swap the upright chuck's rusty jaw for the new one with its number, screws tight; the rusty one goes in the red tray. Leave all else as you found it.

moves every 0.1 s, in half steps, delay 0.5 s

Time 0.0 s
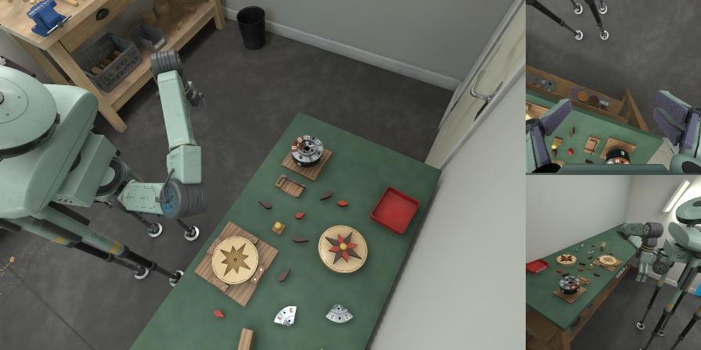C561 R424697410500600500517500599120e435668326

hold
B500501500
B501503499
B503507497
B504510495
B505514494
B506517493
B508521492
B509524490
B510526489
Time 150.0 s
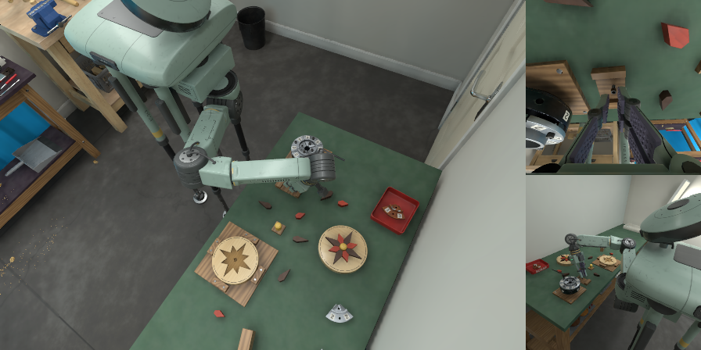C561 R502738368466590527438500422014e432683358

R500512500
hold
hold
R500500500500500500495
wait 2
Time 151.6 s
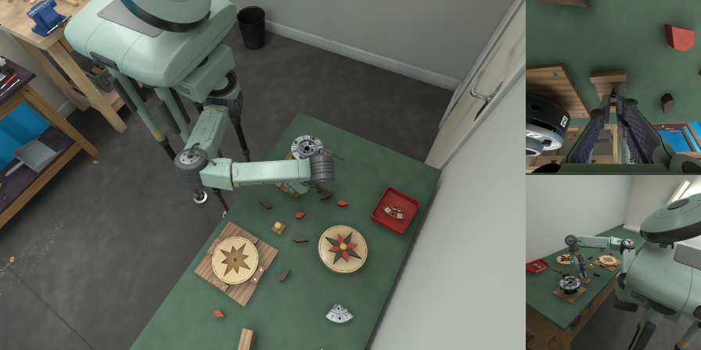C561 R502740368466590527438500422009e432684357

R506420518
R512438536
R518464558
R526486579
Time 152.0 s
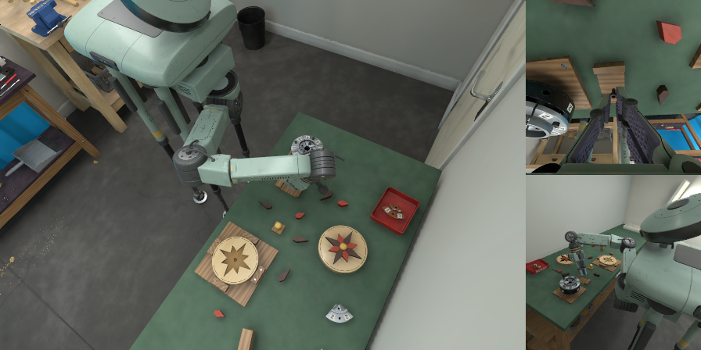C561 R502730368466590527438500422009e433679359

R531498590
R531502592
R528506587e538508495
R524508576e540520489
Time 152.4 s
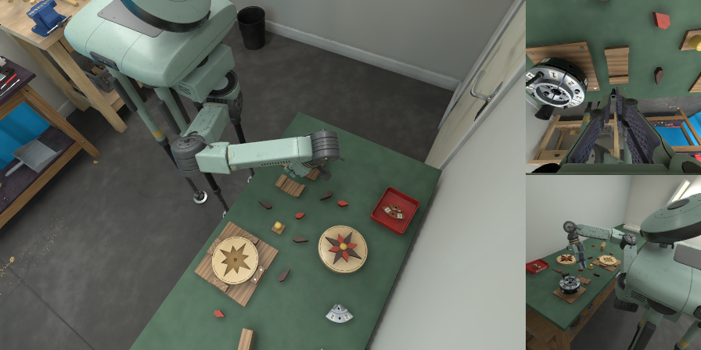C561 R504717375466590527438500422009e435672362

R516514549e529518491
R511516530
R505516512
R501510504
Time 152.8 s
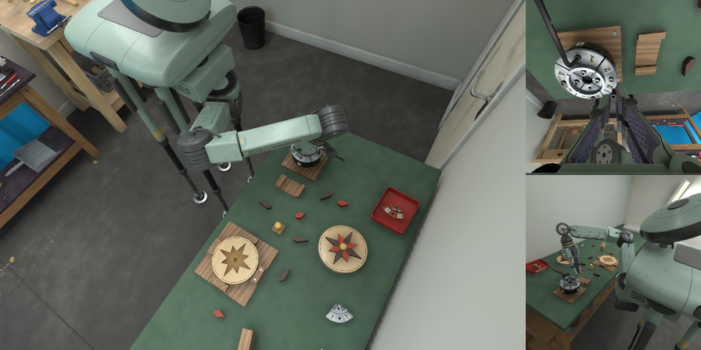C561 R510717394466590527438500422009e442670363

R500506500
R500502500500500500500
hold
hold
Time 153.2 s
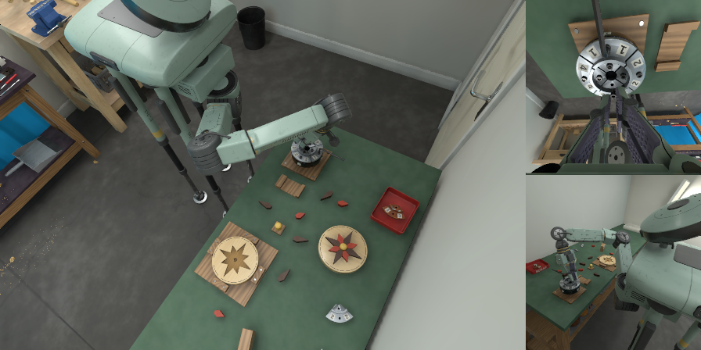C561 R513720401466590527438500422009e446672361

hold
R500504498
R500508498
R500510500
R500508500
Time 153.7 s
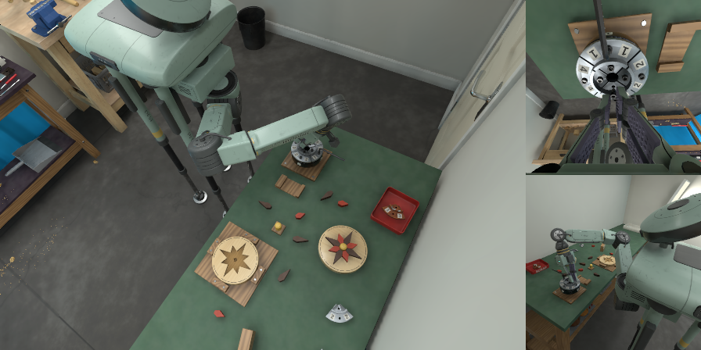C561 R512720401466590527438500422009e446673361

R500506500
R500506500
R500506500
R500506500
hold
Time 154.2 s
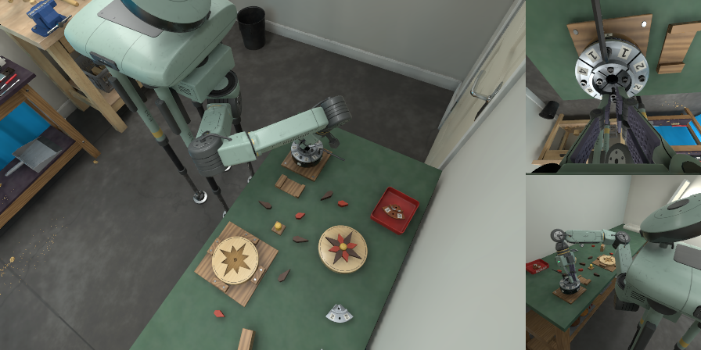C561 R513722401466590527438500422009e446673361

hold
hold
R500500500500500500504
hold
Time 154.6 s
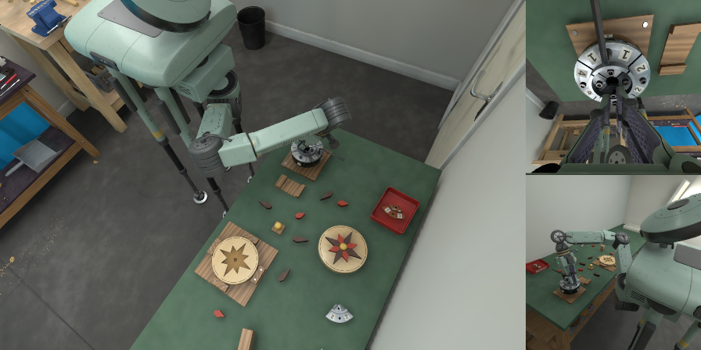C561 R513723401466590527438500422009e446674361

hold
hold
hold
hold
R498498500
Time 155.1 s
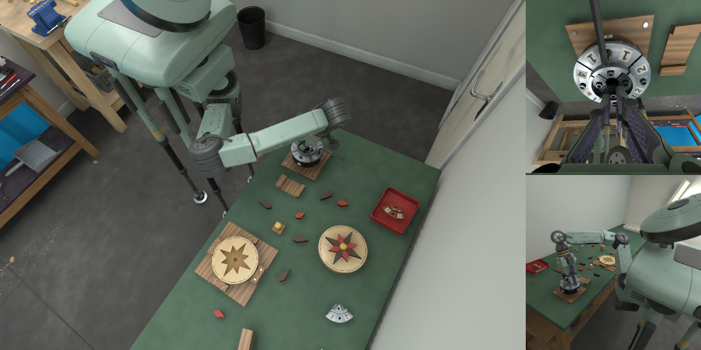C561 R513723401466590527438500422011e446674361

R498494500
R500486500
R500478500
R500474500
R500476500
R502478500500496498500
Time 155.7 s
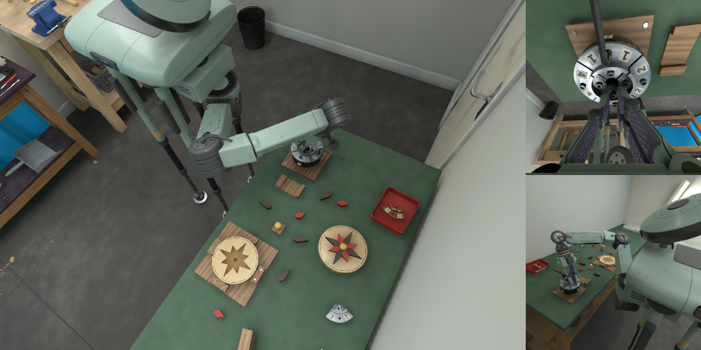C561 R512723401466590527438500422013e446674361

R502482499503490497500
R507484496508474492508
R515486489515450481500
R522490485519428474500
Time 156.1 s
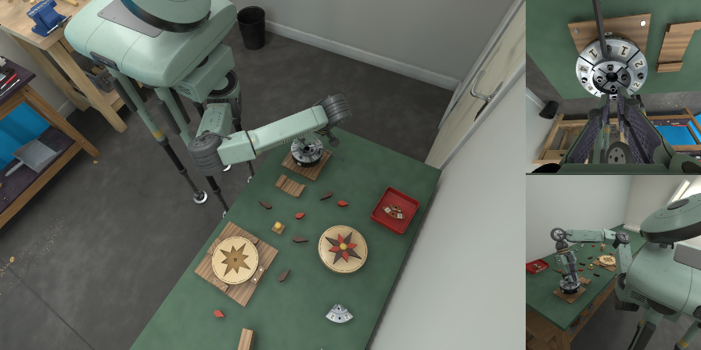C561 R512719401466590527438500422013e446672362

R525496484522412468500e526538486
R529500483523400467500e517514496
R530500481523396467500e510496502
R529500483520396468500e510496502
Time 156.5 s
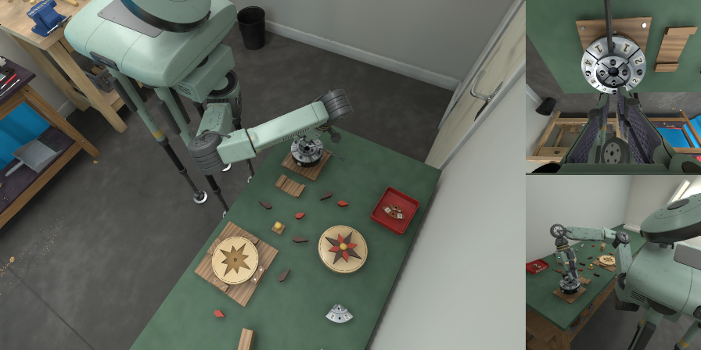C561 R514715401467591526449506414014e448675360

R530500481520396470500e508496502
R530502481518392469500e510500500
R530500481516392471500e508498502
R527500482513394472500e507494504
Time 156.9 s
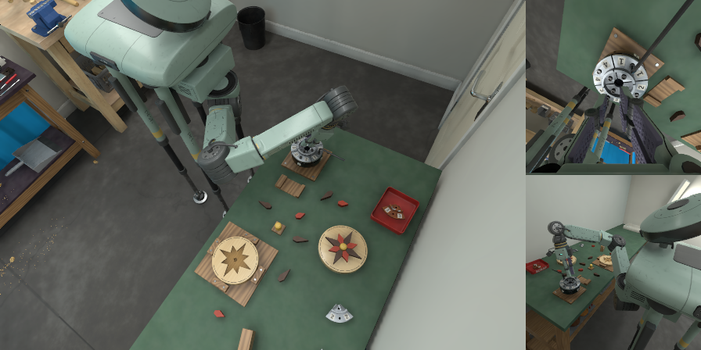C561 R519714397472594521515526405021e453680359

R527500482512392476500e507494504
R530500481510390478500e510502500
R530500481507392479500e510502500
R529500483507392479500e511508499
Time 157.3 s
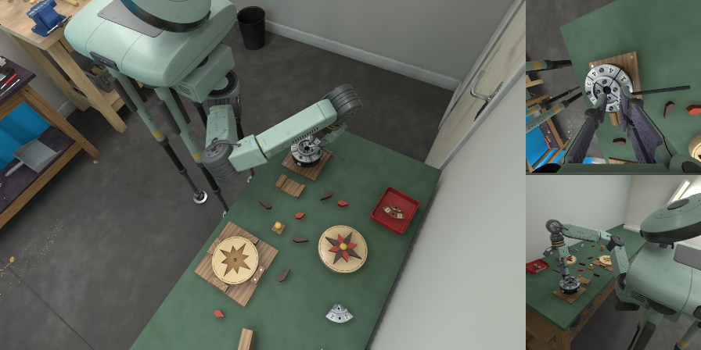C561 R525714393479596516580527447021e455679359

R527500484504396483500e506500501
R523500483503410486500e506500501
R517500488500436490500e506504500
R510500494501464494500
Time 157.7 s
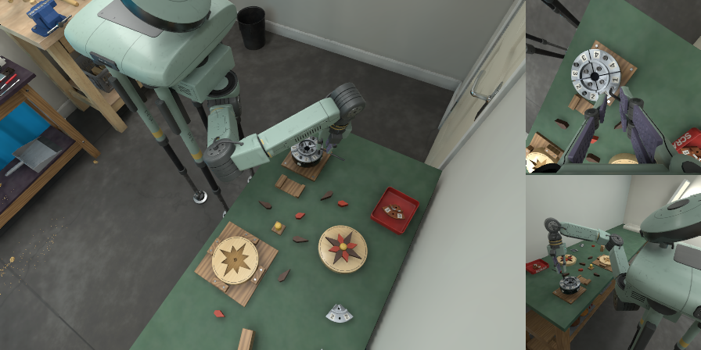C561 R531714389485598510597512521021e457679359

R504500499500484498500
R500500500
hold
hold
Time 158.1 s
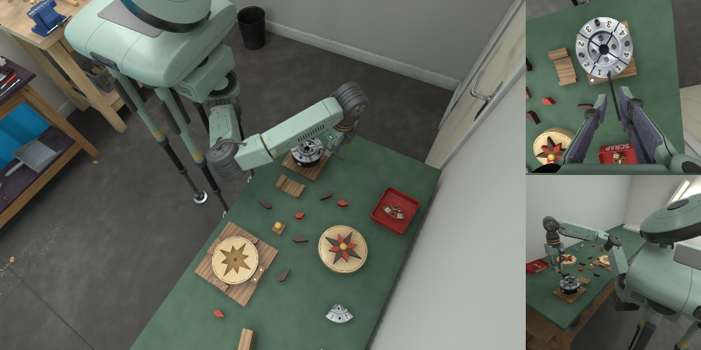C561 R537714386491599506563501578021e459680359

R500506500
R500512500
R500522500
R500528500
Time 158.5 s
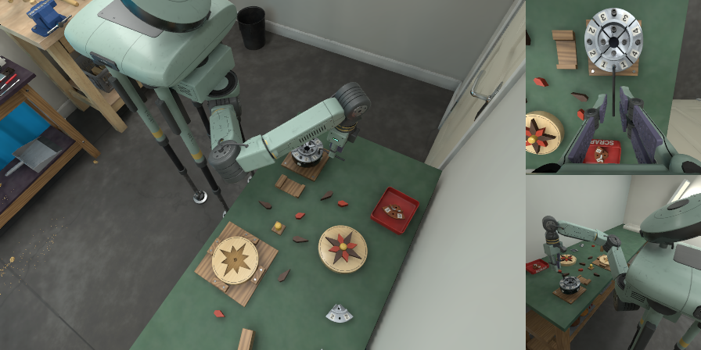C561 R537714385492600505554500584021e459681359

R500526500
R500520500
hold
hold
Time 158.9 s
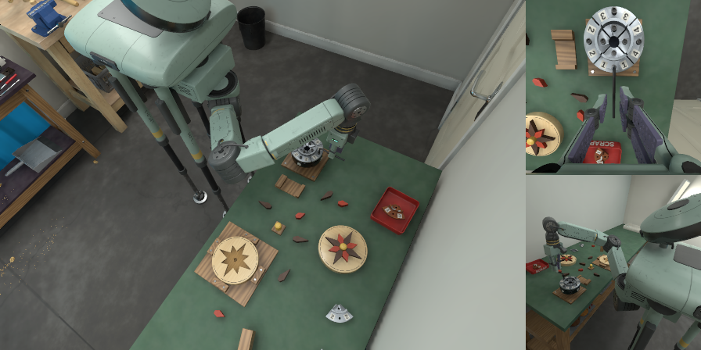C561 R537716385492600505554500584021e459682359

hold
R500500500500500498480
hold
hold
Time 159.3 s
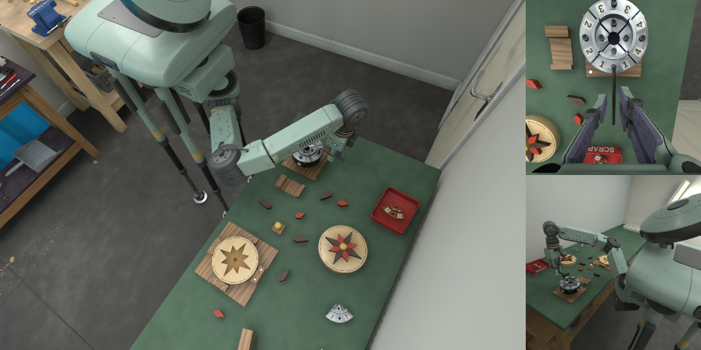C561 R537720385492600505554500584021e459684358

hold
hold
hold
hold
hold
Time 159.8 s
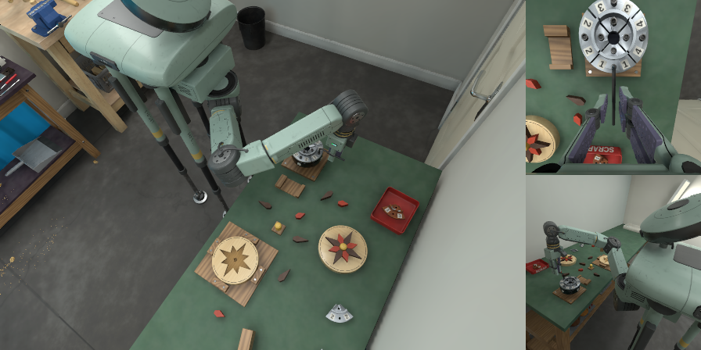C561 R537720385493600505554500584012e458684358

hold
hold
R500492500
R500484500
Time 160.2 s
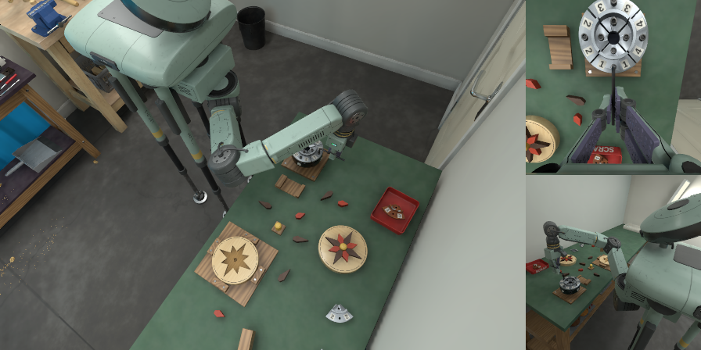C561 R537720385493600505554500584004e458684358

R500476500
R498480501
R488488505498502500500
R474494512497506497500
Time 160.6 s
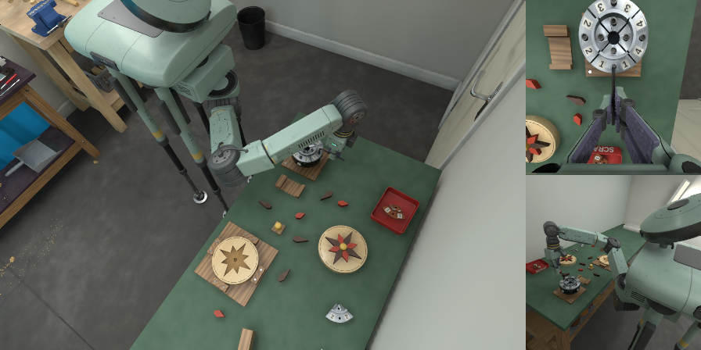C561 R537720385493600505554500584004e458684358

R457496524495508495500
R444496533494510492500
R445498532496510493500
R452502527497508495500
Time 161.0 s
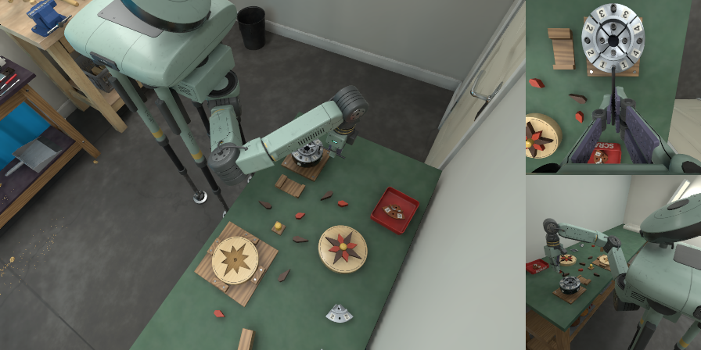C561 R537716386493600505554500584004e458682358

R469504517499506498500e467494502
R486504507
R496502501
hold
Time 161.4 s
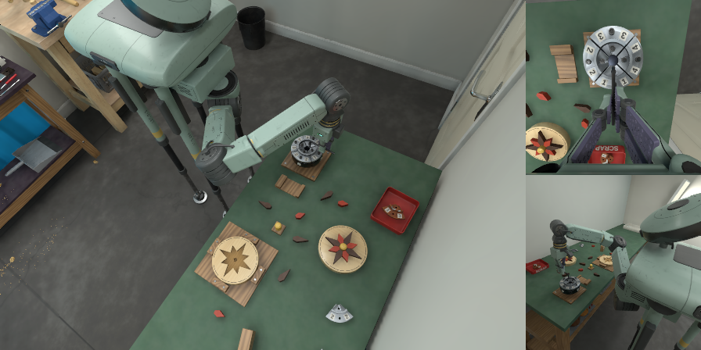C561 R526716391499600501560500580004e447681358

hold
hold
R502504500
R500506500500500498500
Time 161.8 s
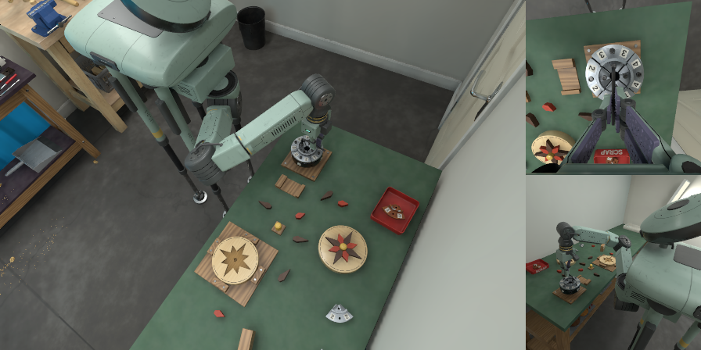C561 R522716394500600500562500578004e443680358

R500506500
R500504500
R500506500
R500506500
hold
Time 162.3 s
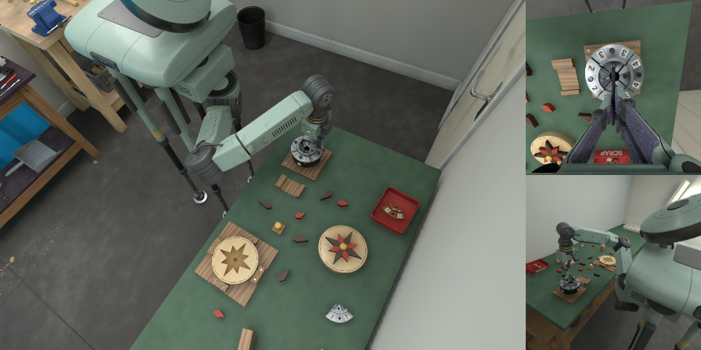C561 R522717394500600500562500579004e443681358

hold
hold
R492500492500526500500
R482500483500556500500
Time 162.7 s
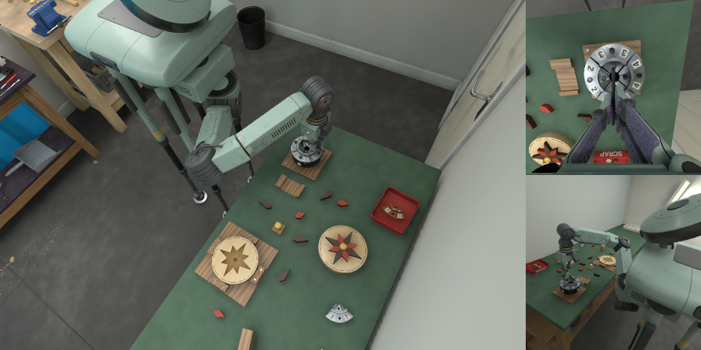C561 R522718394500600500562500579004e443681358

R470500478500586500500
R460500480500604500500e434454527
R452500486500616502500e435468523
R450500496500616502500e441480520
R449502506501618502500e449494514
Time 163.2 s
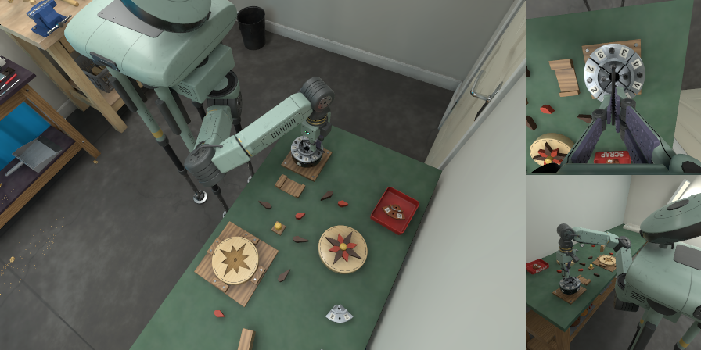C561 R521718393500600500571500570004e439680358

R452502517501616502500e458498512
R458500527501616504500e467500508
R465500534501614504500e477496509
R471500540501614502500e486496507
